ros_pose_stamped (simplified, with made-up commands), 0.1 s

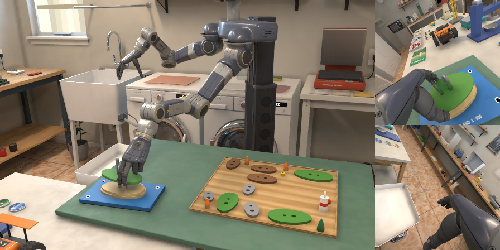R 540 -175 278, 0 0 -100, 100 0 0, 96, tips 15 -12 123, 21 106 124, 4 106 125, -13 107 122, -28 104 102. L 616 591 82, 19 -9 -98, -46 -89 -1, 77, tips 15 2 124, 24 -91 125, 6 -90 125, -10 -43 56, -22 -42 50. Base. Camera 640 1748 657, -19 -93 -33, -98 21 -3
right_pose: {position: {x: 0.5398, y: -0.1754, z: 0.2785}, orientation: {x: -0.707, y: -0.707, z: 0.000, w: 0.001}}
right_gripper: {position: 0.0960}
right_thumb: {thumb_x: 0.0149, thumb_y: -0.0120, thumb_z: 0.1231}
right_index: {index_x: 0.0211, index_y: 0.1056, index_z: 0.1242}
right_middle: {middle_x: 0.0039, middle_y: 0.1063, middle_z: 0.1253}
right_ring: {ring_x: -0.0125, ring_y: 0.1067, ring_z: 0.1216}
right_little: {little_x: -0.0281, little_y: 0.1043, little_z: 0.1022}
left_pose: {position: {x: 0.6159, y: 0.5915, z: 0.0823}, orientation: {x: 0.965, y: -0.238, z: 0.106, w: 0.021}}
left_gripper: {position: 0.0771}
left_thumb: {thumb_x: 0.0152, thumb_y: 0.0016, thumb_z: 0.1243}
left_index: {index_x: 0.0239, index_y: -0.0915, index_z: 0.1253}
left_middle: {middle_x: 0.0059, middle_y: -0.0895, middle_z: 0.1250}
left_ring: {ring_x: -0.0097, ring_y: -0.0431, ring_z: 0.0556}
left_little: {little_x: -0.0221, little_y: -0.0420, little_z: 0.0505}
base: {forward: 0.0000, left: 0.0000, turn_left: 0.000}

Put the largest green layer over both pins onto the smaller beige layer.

right_pose: {position: {x: 0.5411, y: -0.1747, z: 0.2778}, orientation: {x: -0.707, y: -0.707, z: 0.001, w: 0.001}}
left_pose: {position: {x: 0.6168, y: 0.5905, z: 0.0594}, orientation: {x: 0.966, y: -0.238, z: 0.096, w: 0.020}}
left_gripper: {position: 0.0616}
left_thumb: {thumb_x: 0.0157, thumb_y: -0.0125, thumb_z: 0.1253}
left_index: {index_x: 0.0236, index_y: -0.0860, index_z: 0.1257}
left_middle: {middle_x: 0.0058, middle_y: -0.0842, middle_z: 0.1248}
left_ring: {ring_x: -0.0098, ring_y: -0.0433, ring_z: 0.0556}
left_little: {little_x: -0.0217, little_y: -0.0420, little_z: 0.0504}
base: {forward: 0.0001, left: -0.0001, turn_left: 0.000}
